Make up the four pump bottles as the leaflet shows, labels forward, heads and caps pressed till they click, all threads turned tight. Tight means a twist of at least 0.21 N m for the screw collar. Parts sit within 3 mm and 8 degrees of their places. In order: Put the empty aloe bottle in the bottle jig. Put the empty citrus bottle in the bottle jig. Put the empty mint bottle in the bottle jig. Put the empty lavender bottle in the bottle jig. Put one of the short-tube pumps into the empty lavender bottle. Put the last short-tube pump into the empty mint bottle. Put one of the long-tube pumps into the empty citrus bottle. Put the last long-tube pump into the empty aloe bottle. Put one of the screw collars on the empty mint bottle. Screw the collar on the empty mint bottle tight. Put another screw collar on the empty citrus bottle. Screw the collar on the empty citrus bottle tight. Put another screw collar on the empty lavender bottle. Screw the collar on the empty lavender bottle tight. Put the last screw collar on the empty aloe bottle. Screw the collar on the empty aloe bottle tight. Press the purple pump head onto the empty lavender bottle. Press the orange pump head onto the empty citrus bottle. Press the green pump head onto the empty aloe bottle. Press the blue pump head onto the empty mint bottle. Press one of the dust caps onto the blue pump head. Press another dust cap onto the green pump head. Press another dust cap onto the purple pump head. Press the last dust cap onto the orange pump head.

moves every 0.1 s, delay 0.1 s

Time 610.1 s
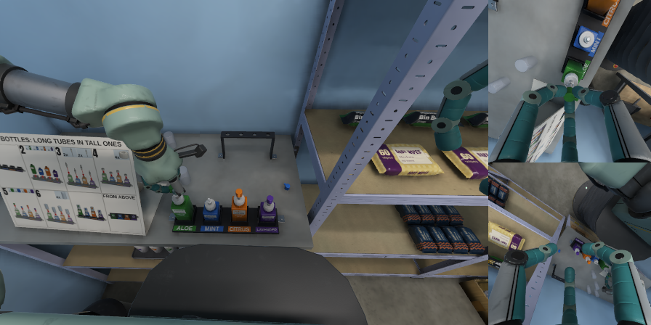C549 R557534280500600500400500494045t500469647i526515646m474515646e621497264 L453605317497600508576508436011t500513645i512493646m488493646e390524301

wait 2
L500505499
L499511500500499501500
L499514500
L499513500
L500511499
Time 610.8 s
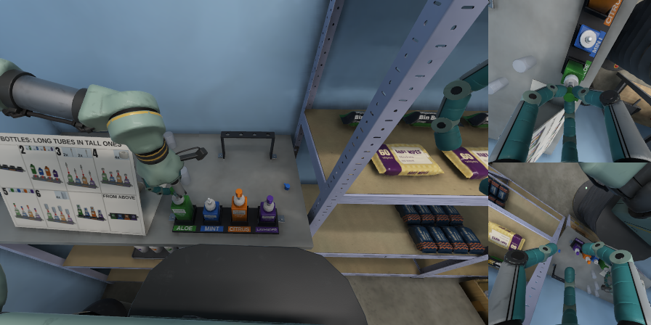C549 R557534280500600500400500494045t500469647i526515646m474515646e621497264 L453608317496600508577508436011t500513645i512493645m488493646e390525302

L499511499t500479487i472515479
hold
L499507499m528516479
L499505499t500478486i471515478m528516478
Li471516478
hold
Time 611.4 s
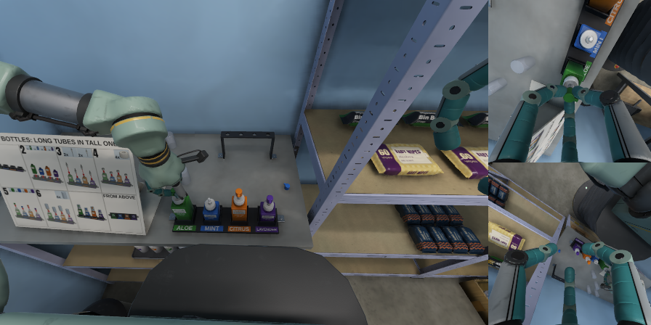C549 R557534281500600500400500494045t500469647i526515646m474515646e621497265 L453609318496600508577508436011t500513645i512493645m488493645e390526303

Li470516477m529517477
Lt500483490i476513484m523513484
L499502499t500494497i491505496m509505496
L499499499t500501500i501500500m499500500
L499498499t500502500i502499500m499499500
L499498499t500503500i502499500m498499500
L499496499t500504500i503498500m497498500
L499493498t500512500i510494500m490494500
